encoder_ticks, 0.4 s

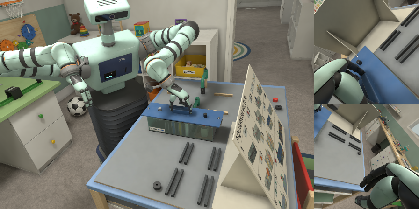R joints 149 103 -104 139 111 -88 92, 461 -250 961, 0 0 -100, 100 0 0, 17, tips 12 24 105, 20 54 105, 5 55 106. L joints 125 42 -95 94 108 -108 147, 618 65 863, 0 0 -100, -83 -56 0, 45, tips 12 0 105, 13 -77 106, 6 -38 53. Torso joints 97. Base. Camera 1226 -375 1364, -75 41 -52, 54 84 -11
3741,3221,867,3627,3315,1050,3100,17,12,24,105,20,54,105,5,55,106,3470,2530,970,3113,3278,823,3716,45,12,0,105,13,-77,106,6,-38,53,97,0,0,2048

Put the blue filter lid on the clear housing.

3740,3221,867,3627,3315,1051,3100,17,13,25,105,20,54,105,5,54,106,3464,2528,968,3114,3271,828,3719,42,12,1,105,13,-79,106,6,-37,54,97,0,0,2048
